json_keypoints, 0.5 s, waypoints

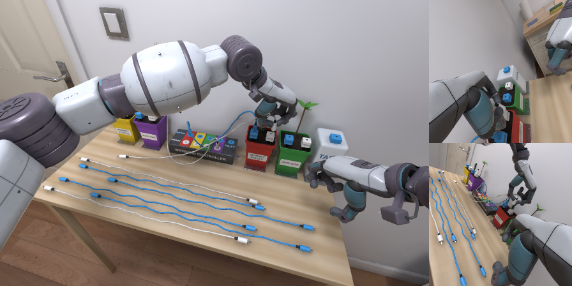R 685 -225 159, 6 6 -100, 84 54 9, 35, tips 23 20 140, 23 96 141, 9 54 92. L 876 -82 221, 14 -3 -99, -50 86 -9, 0, tips 23 -45 133, 27 -73 134, 9 -56 79. Base. Camera 334 -27 578, 74 18 -65, 25 -97 2
{"right": {"points": [677.6, -231.8, 278.1, 662.4, -239.6, 156.2, 708.2, -210.1, 160.8], "thumb": [22.9, 20.1, 139.8], "index": [23.2, 96.1, 141.4], "middle": [8.7, 54.0, 92.4]}, "left": {"points": [859.3, -78.8, 339.5, 870.6, -73.8, 219.8, 880.6, -91.0, 221.7], "thumb": [23.3, -45.2, 132.7], "index": [26.9, -73.0, 134.5], "middle": [8.6, -55.9, 79.0]}, "base": [0.0, 0.0, 0.000]}

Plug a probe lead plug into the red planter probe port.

{"right": {"points": [647.2, -246.6, 286.0, 654.5, -262.9, 164.2, 697.2, -230.4, 174.7], "thumb": [22.9, 20.0, 139.8], "index": [23.2, 96.1, 141.5], "middle": [8.7, 54.5, 92.1]}, "left": {"points": [893.2, -83.0, 322.0, 907.8, -74.0, 202.8, 917.3, -91.5, 204.3], "thumb": [27.3, -66.5, 119.6], "index": [31.1, -52.9, 122.2], "middle": [8.6, -55.4, 79.2]}, "base": [0.0, 0.2, 0.000]}
